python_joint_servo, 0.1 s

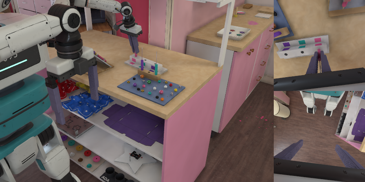R joints 113 7 -87 93 -67 94 -93, 371 37 235, 0 0 -100, 0 100 0, 128. L joints 69 130 -91 86 -84 62 -143, 75 779 83, 5 26 -97, -98 18 0, 11. Torso joints 379. Base. Camera 853 -380 665, -47 71 -52, 84 55 -1
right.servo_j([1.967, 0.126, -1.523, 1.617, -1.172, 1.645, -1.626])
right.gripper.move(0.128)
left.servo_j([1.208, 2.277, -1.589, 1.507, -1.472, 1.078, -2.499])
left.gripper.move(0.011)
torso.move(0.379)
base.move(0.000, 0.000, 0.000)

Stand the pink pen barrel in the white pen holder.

left.servo_j([1.211, 2.273, -1.604, 1.507, -1.474, 1.064, -2.496])
left.gripper.move(0.007)
